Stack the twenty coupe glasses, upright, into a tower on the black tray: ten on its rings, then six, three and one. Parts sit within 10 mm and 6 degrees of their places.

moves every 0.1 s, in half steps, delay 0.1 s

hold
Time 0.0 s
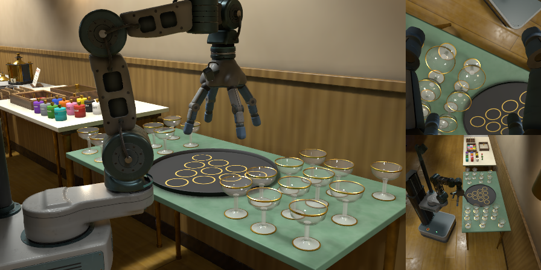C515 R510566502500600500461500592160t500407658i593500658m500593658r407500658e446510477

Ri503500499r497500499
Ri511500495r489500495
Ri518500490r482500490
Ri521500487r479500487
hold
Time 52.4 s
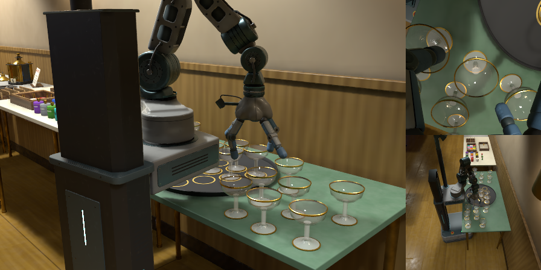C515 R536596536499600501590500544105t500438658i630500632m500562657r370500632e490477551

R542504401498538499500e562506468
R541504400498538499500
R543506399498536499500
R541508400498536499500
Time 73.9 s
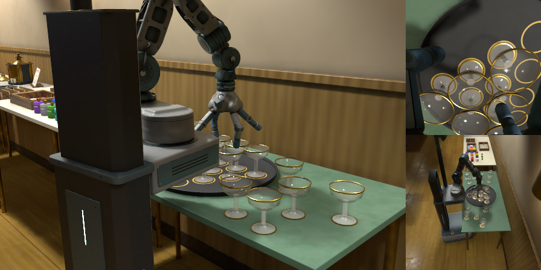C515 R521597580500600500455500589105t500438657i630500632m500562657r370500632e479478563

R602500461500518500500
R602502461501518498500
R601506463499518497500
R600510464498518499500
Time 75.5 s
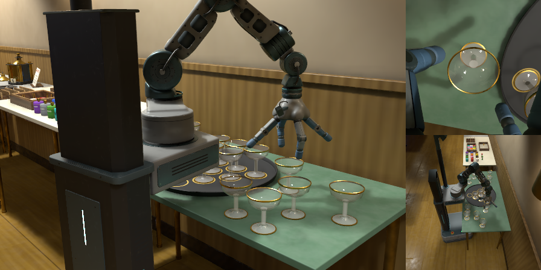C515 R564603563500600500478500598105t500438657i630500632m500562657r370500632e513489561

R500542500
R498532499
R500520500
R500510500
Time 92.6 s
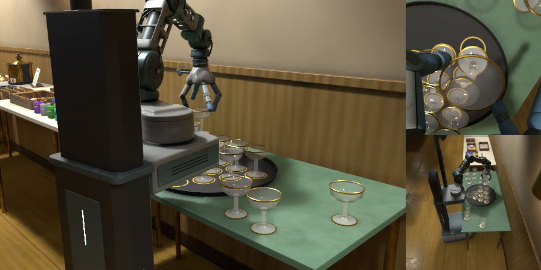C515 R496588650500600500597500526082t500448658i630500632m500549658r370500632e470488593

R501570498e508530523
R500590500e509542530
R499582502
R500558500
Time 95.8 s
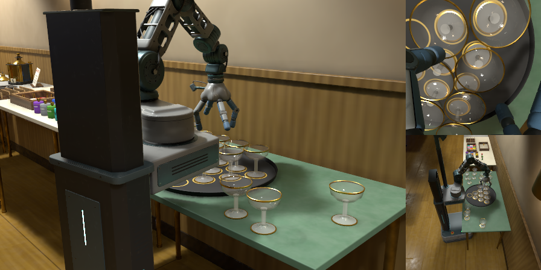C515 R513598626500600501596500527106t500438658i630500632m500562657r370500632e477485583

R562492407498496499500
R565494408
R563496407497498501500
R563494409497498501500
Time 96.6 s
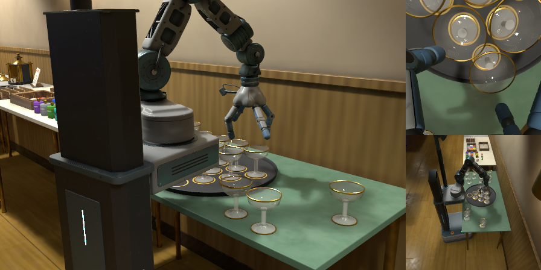C515 R539596587500600501595500532106t500438658i630500632m500562657r370500632e490481568

R563500407e539510469
R563500407498498499500
R563502407498496499500
R565504408
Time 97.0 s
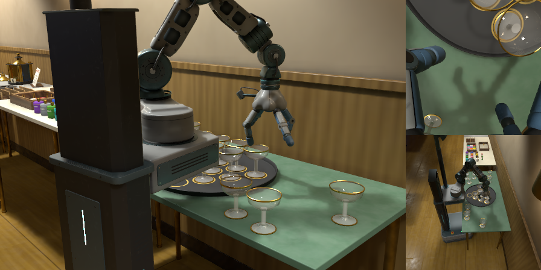C515 R553596567500600500594500534106t500438658i630500632m500562657r370500632e499482561

R563504407500498500500
R563504407500498500500
R563506407498496499500
R563506409
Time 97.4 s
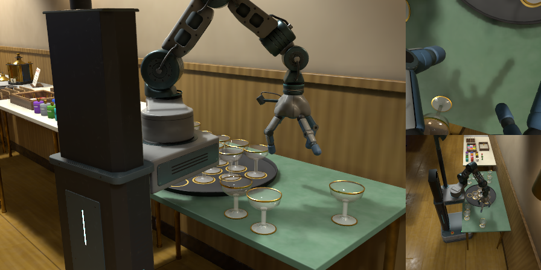C515 R566597547500600500593500536106t500438658i630500632m500562657r370500632e511485554

R563506409498498499500
R563508407501498498500
R563510407501498498500
R563510409e556532454
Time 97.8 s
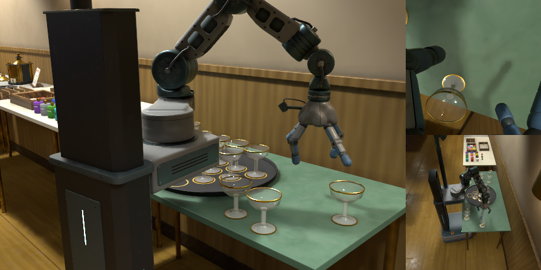C515 R580598528500600501592500538106t500438658i630500632m500562657r370500632e524490545

R559510417498498499500e555534458
R554508425e547534461
R539506445
R521504466
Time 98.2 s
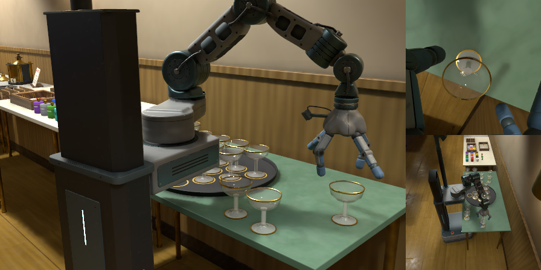C515 R590600512500600500592500539106t500438658i630500632m500562657r370500632e534497537

R511502485
R504500495
hold
hold
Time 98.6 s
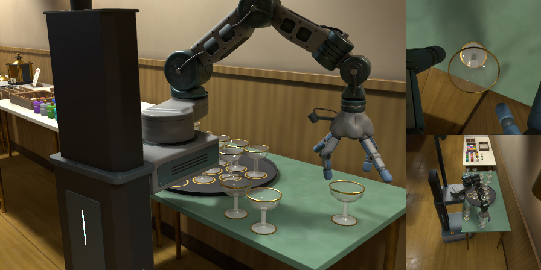C515 R592600510500600500592500539106t500438658i630500632m500562657r370500632e536498536

R500520500
R500538500
R500546500
R500542500
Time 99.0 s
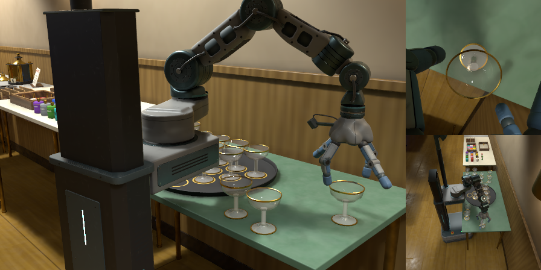C515 R592607510500600500592500539106t500438658i630500632m500562657r370500632e538501535

R499532502
R500520500
R500510500
hold
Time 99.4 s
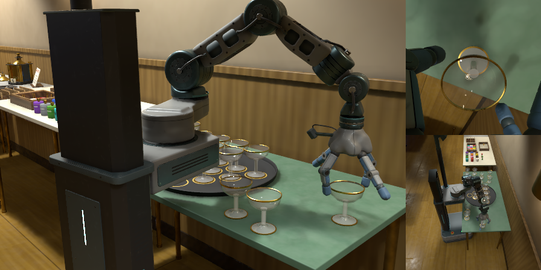C515 R592612510500600500592500539106t500438658i630500632m500562657r370500632e539503534

hold
hold
Rt500511500m500492500
hold
Rm500493500
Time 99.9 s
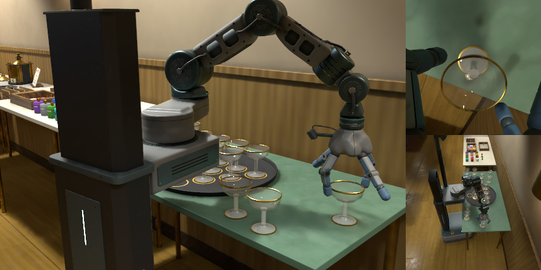C515 R592612510500600500592500539092t500446658i630500632m500557657r370500632e539503534

Rm500494500
Rm500494500
Rm500494500
Rm500495500
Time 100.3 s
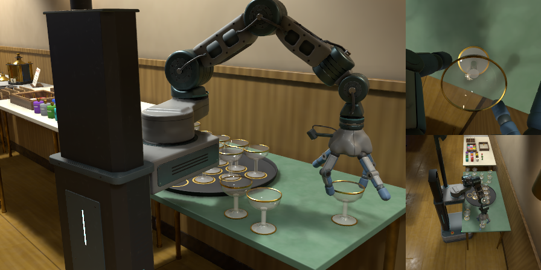C515 R592612510500600500592500539083t500448658i630500632m500551657r370500632e539503534

Rm500494500
Rm500494500
Rt500501499m500494500
Rm500493499
Rt500504498m500493499
R500498500t500505499
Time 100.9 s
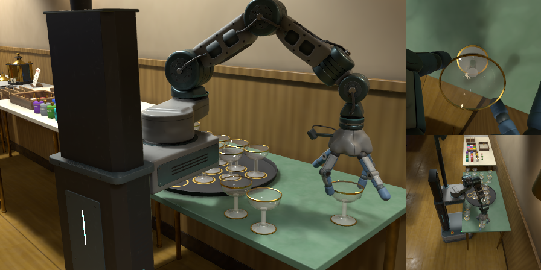C515 R592612510500600500592500539082t500447657i630500632m500548658r370500632e539503534

R499490502t500507499
R496476505
R491458511
R482446523500498500500
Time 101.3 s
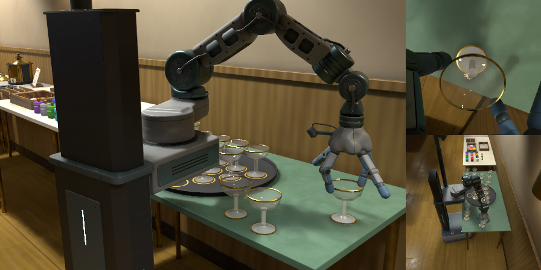C515 R591609511500600500592500539081t500448657i630500632m500548658r370500632e537500535

R464446543500494500500
R447454564502490501500
R435464577501482503500
R431470579499474502500
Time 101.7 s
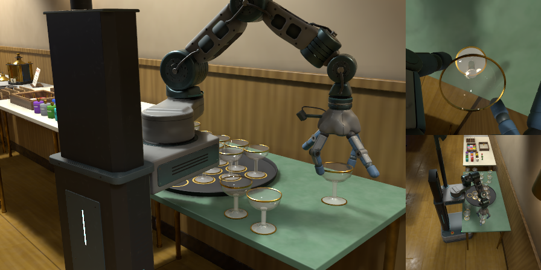C515 R583598521501600500590499544081t500448657i630500632m500549658r370500632e525491543

R429474580500468500500
R427474580500466500500e420470540
R426472577499466502500e419474537
R424472576501466503500
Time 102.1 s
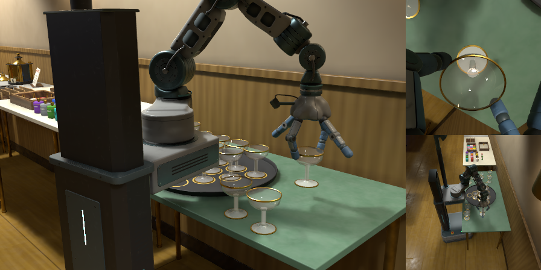C515 R568593538501600500577499563081t500448657i630500632m500549658r370500632e508484552

R424474576501464503500
R423474574499464502500
R421472573499466502500
R419472572502466501500
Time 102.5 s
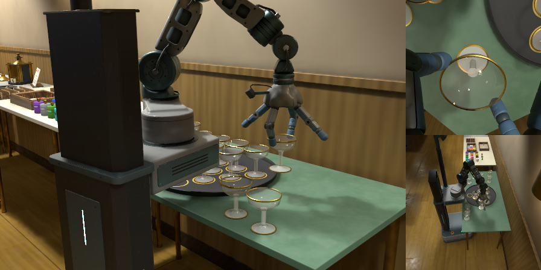C515 R551587554501600500559500581081t500448657i630500632m500549658r370500632e491478557

R420474570502464501500
R418474569499464502500
R416476569499466502500
R414482568501466503500
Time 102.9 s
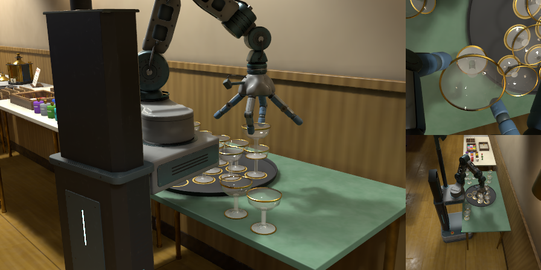C515 R534582569501600500536500593081t500449657i630500632m500549658r370500632e474474559

R413488565502464501500
R412494564500464500500
R410498564499464502500
R410498564501464503500
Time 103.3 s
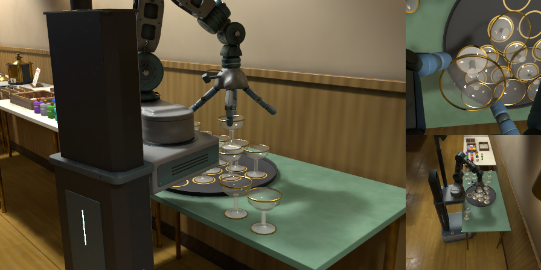C515 R515580583501600500510500599081t500449657i630500632m500549658r370500632e460473557

R411498562502466501500
R408500558500468500500
R411504556499472502500
R417506552501478503500
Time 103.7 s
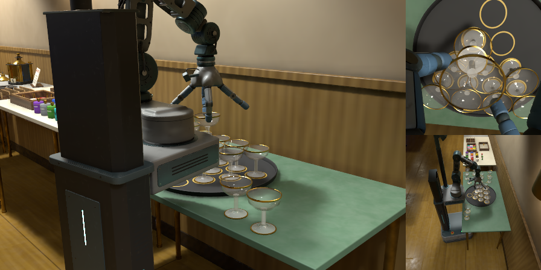C515 R496580596501600499486501599081t500449657i630500632m500549658r370500632e453473555

R430510542502486501500
R445514531502492501500
R464512519
R479508513
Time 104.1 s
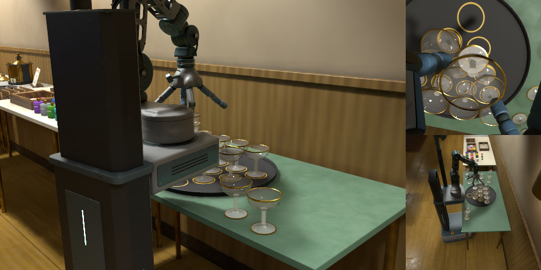C515 R482582604500600500477500597081t500449657i630500632m500549658r370500632e451473556

hold
hold
hold
hold
